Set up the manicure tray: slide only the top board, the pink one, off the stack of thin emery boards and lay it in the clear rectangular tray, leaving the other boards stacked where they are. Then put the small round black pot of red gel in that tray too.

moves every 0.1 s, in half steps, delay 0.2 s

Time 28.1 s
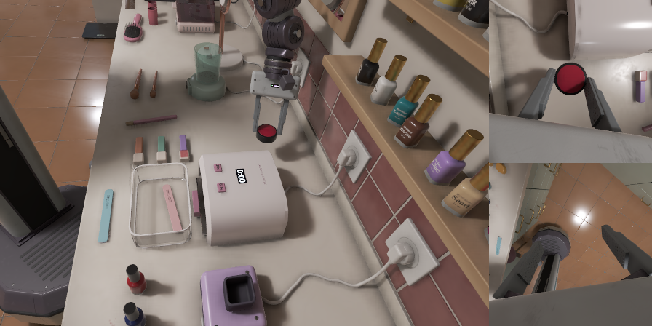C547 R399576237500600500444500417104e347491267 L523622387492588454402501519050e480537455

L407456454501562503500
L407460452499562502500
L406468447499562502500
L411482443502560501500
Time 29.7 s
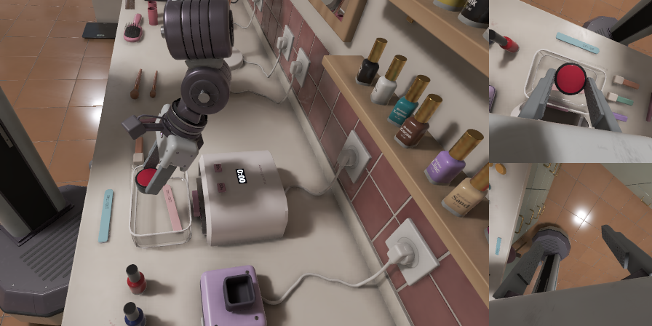C547 R399577236500600500444500417104e347491267 L466617339455588487473500596050e480530404

hold
hold
hold
L500498504
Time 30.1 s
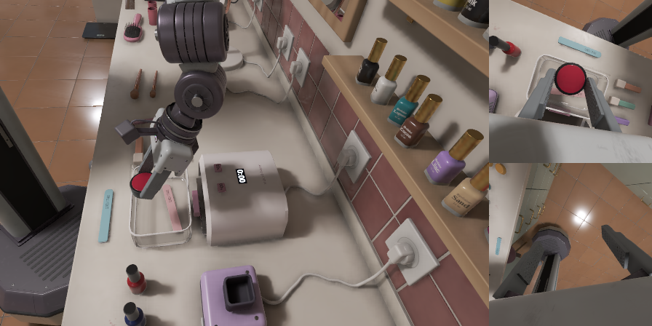C547 R399577236500600500444500417104e347491267 L465617338455588487472500596050e480530404

L502500505
hold
hold
hold
L500522504500502500500
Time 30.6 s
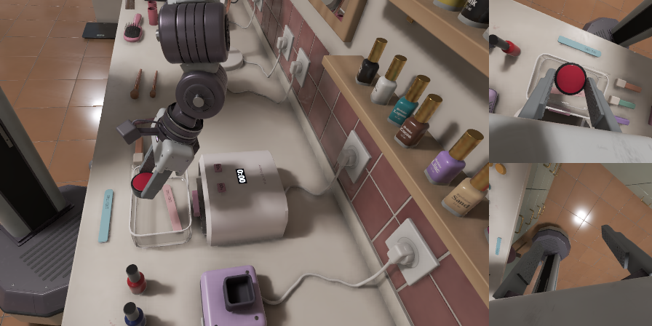C547 R399577236500600500444500417104e347491267 L465618339455588487472500596050e480530404

L500548504
L500572504
L501582503
L501576503
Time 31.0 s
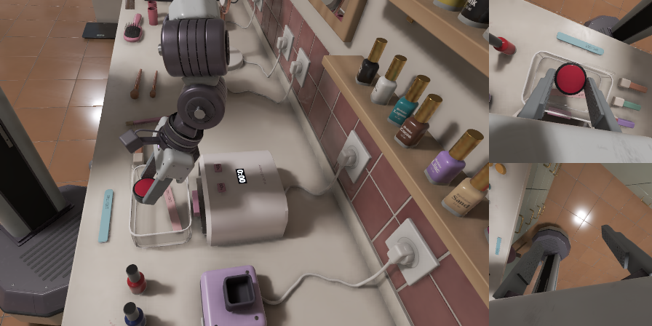C547 R399577236500600500444500417104e347491267 L466627339454588488473500596050e479535402

L499560502
L501536503
L498522503
hold
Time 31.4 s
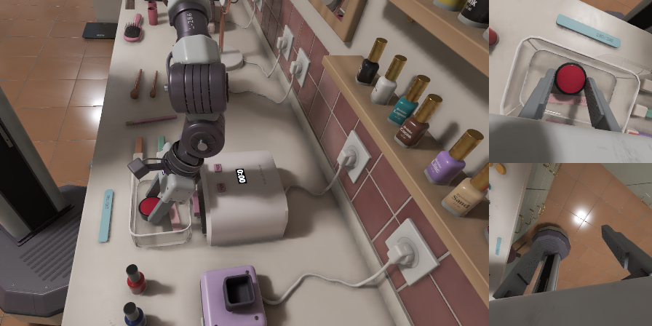C547 R399577236500600500444500417104e347491267 L466640339454588488473500596050e478544399

L498502503498500499510
hold
hold
hold
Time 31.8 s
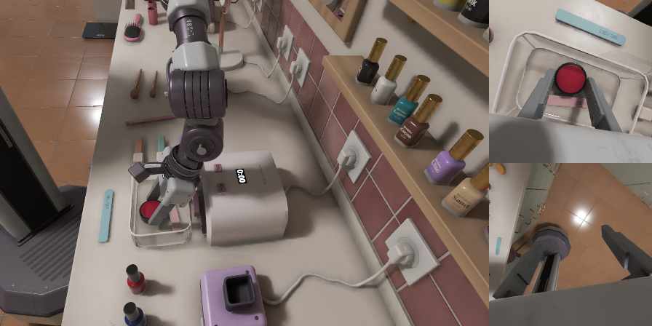C547 R399577236500600500444500417104e347491267 L466641339455588487473500596057e478545399

L499496502
hold
hold
L498498503
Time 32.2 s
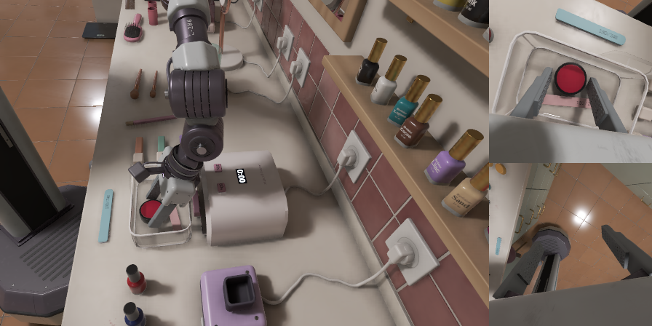C547 R399577236500600500444500417104e347491267 L466641339455588487473500596060e478545399

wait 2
L499482502
L498462503
L500438504
L500426512
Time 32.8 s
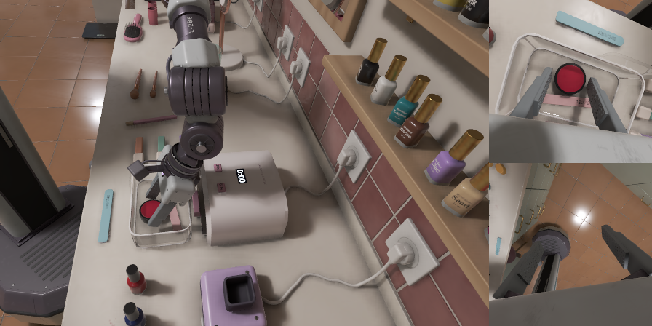C547 R399577236500600500444500417104e347491267 L466637339455588487473501596060e479542400

L503418527
L505420549502500501522
L509426569
L510436579
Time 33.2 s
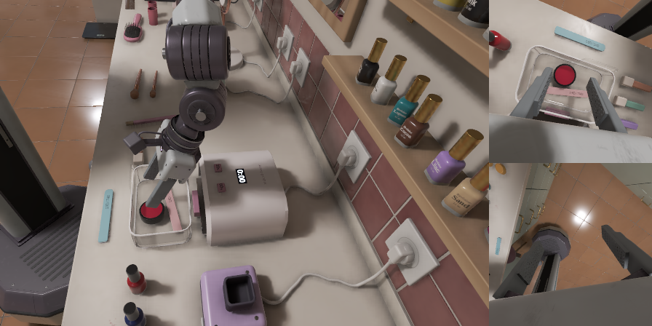C547 R399577236500600500444500417104e347491267 L467622344455589487473500596061e481532408

L511446578
L509454569
L506464554
L503474539
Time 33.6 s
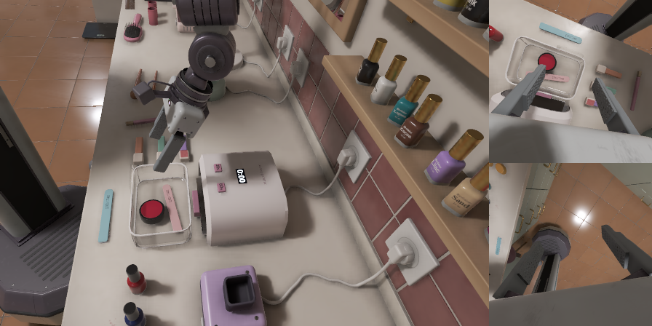C547 R399577237500600500444500417104e347491267 L469610359455589487473500596082e483524424

L502484522
hold
hold
hold
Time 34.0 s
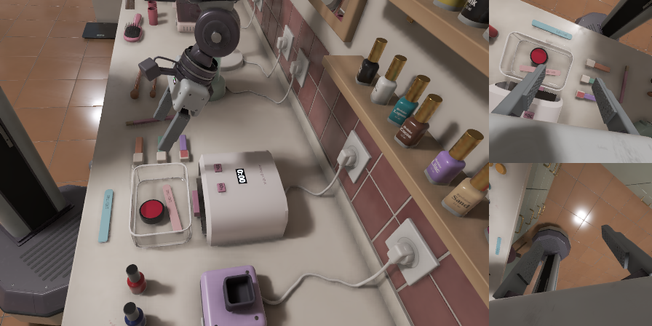C547 R399577236500600500444500417104e347491267 L470606364455588487473500596082e483522429

L498500503
hold
hold
hold
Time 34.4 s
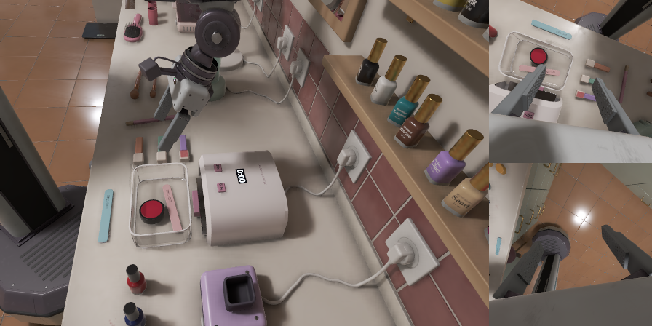C547 R399577236500600500444500417104e347491267 L470606364455588488473500596082e483522429

hold
hold
hold
hold
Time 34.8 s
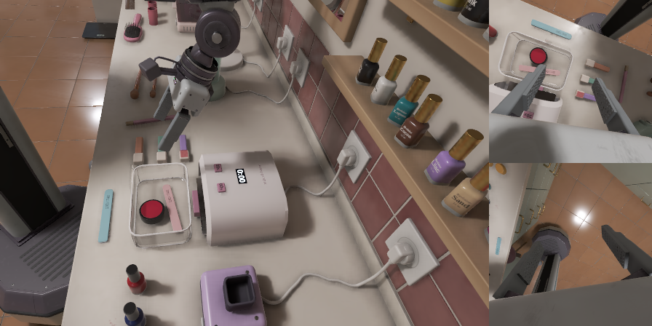C547 R399577236500600500444500417104e347491267 L470607364455588488473500596082e483522429

hold
hold
hold
hold
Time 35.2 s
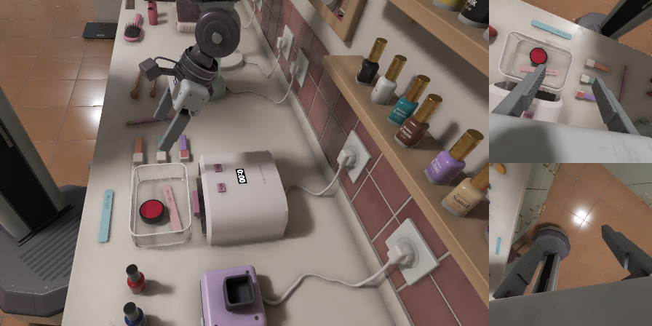C547 R399577236500600500444500417104e347491267 L470607364455588488473500596082e483522429

done
